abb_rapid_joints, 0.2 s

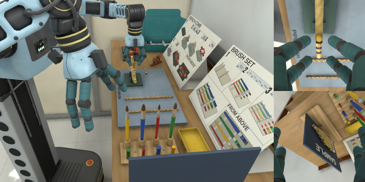R joints 113 79 -86 124 98 -99 -24, 410 -306 305, 26 0 -97, 33 94 9, 112, tips 19 -66 131, 19 66 131, -19 66 131, -19 -66 131. L joints 65 59 -63 122 81 -101 -107, 405 216 150, 0 0 -100, 97 25 0, 24, tips 19 20 131, 19 -20 131, -19 -20 131, -19 20 131. Torso joints 688. Base. Camera 532 -643 583, -11 81 -57, 99 14 2
T_ROB_R: MoveAbsJ [113.2,79.4,-86.0,124.4,97.9,-98.9,-24.4], vmax, fine, tool0;
T_ROB_R: g_MoveTo 111.7;
T_ROB_R: Set_thumb [18.6,-65.9,131.1];
T_ROB_R: Set_index [18.6,65.7,131.2];
T_ROB_R: Set_middle [-18.6,65.7,131.2];
T_ROB_R: Set_ring [-18.6,-65.7,131.2];
T_ROB_L: MoveAbsJ [65.0,58.8,-63.4,121.5,81.4,-100.8,-106.9], vmax, fine, tool0;
T_ROB_L: g_MoveTo 24.5;
T_ROB_L: Set_thumb [18.7,20.4,131.5];
T_ROB_L: Set_index [18.6,-20.3,131.4];
T_ROB_L: Set_middle [-18.6,-19.5,131.0];
T_ROB_L: Set_ring [-18.6,19.6,130.9];
Set_torso [688.1];
Set_base [0.0,0.0,0.0];

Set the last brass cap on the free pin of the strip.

T_ROB_R: MoveAbsJ [113.2,79.3,-86.0,124.4,98.0,-98.9,-24.4], vmax, fine, tool0;
T_ROB_L: MoveAbsJ [65.4,63.4,-61.6,118.3,83.1,-100.6,-116.2], vmax, fine, tool0;
T_ROB_L: g_MoveTo 24.8;
T_ROB_L: Set_thumb [18.7,21.2,131.5];
T_ROB_L: Set_index [18.6,-20.3,131.3];
T_ROB_L: Set_middle [-18.6,-19.9,131.1];
T_ROB_L: Set_ring [-18.6,19.0,131.0];
Set_base [0.0,0.1,0.0];
